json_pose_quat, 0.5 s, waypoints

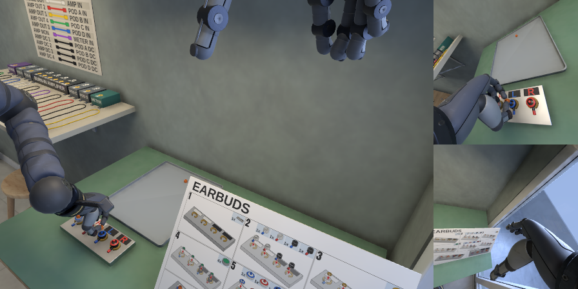R 480 -100 582, 0 0 -100, 100 0 0, 96, tips 15 -12 123, 21 106 124, 4 106 125, -13 107 122, -28 104 102. L 290 294 48, 0 0 -100, -50 -86 0, 0, tips 17 -35 106, 19 -56 107, 7 -44 69, -10 -41 62, -21 -40 56. Base. Camera 350 -301 618, 34 80 -49, 93 -37 6
{"right": {"position": [0.480, -0.100, 0.582], "rotation": [0.000, -0.707, -0.707, 0.000], "gripper": 0.096, "thumb": [0.015, -0.012, 0.123], "index": [0.021, 0.106, 0.124], "middle": [0.004, 0.106, 0.125], "ring": [-0.013, 0.107, 0.122], "little": [-0.028, 0.104, 0.102]}, "left": {"position": [0.290, 0.294, 0.048], "rotation": [0.001, -0.966, 0.260, 0.000], "gripper": 0.000, "thumb": [0.017, -0.035, 0.106], "index": [0.019, -0.056, 0.107], "middle": [0.007, -0.044, 0.069], "ring": [-0.010, -0.041, 0.062], "little": [-0.021, -0.040, 0.056]}, "base": [0.000, 0.000, 0.000]}

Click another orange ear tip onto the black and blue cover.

{"left": {"position": [0.289, 0.293, 0.038], "rotation": [0.000, -0.965, 0.260, -0.001], "thumb": [0.017, -0.035, 0.105], "index": [0.019, -0.055, 0.107], "middle": [0.007, -0.044, 0.070], "ring": [-0.010, -0.041, 0.061]}}
